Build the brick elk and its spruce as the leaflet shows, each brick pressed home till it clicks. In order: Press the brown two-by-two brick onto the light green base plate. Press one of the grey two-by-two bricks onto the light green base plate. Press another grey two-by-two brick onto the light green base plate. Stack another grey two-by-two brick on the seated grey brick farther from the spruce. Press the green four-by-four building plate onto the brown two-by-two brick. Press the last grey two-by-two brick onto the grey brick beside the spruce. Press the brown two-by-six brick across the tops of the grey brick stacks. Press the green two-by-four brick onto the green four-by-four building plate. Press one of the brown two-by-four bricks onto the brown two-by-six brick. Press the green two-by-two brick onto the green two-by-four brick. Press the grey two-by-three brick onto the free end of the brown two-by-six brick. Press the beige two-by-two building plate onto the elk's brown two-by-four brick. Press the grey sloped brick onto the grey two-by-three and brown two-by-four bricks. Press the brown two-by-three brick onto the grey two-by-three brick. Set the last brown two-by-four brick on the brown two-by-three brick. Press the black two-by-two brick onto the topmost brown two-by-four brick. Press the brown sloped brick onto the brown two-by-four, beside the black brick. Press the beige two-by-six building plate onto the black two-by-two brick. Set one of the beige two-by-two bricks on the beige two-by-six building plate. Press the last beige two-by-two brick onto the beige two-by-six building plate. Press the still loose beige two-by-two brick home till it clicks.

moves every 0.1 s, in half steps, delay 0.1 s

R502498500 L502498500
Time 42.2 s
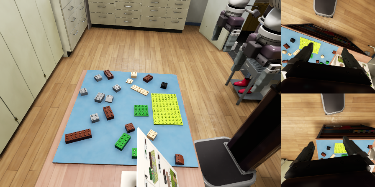C543 R597591424501600500517500401094e628472434 L587584353499600500517500402094e633473352

B503501498
B512503494
B525505489
B536507484
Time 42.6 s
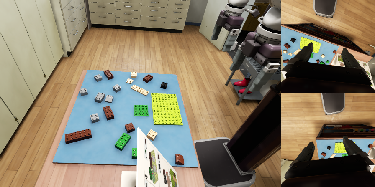C543 R594590424500600500515500401094e623472433 L583583354499600500516500401094e627473351

B545509480
R491502496 L491504496 B552510477
B557511475
B558511474
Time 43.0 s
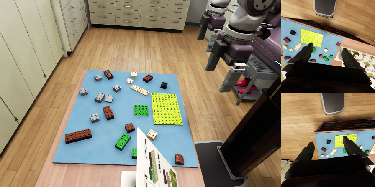C543 R573591421501600500508500400094e605472429 L557584352500600500509500400094e603473347

B556511474
B552510476
B545509479
B536507484
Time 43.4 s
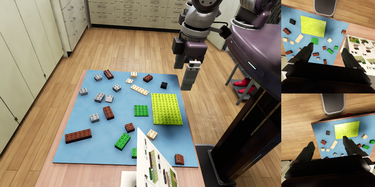C543 R552591421501600500501500400094e585471426 L531584353500600500502500400094e578473344

B526505489
B514503494
hold
hold
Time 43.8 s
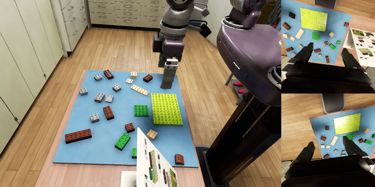C543 R546591421501600500499500400094e579471426 L524584354500600500499500400094e570473344

hold
hold
hold
hold
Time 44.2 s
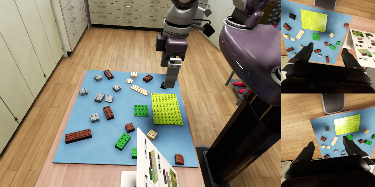C543 R547591422501600500499500400094e579472426 L524583354500600500499500400094e569473344

hold
hold
hold
R484500497500506500460 L486508499500492500460
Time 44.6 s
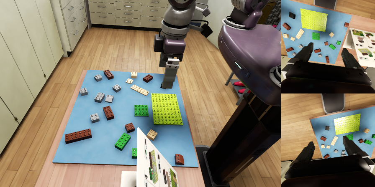C543 R547591422501600500499500400094e579472426 L524584354500600500499500400094e570473344

R456504494500512500460 L460522498500482500460
R422508490500522500478 L432538499500468500466
R400512489500532500500 L414546498500456500500
R392512487500538502500 L416546498500456500500
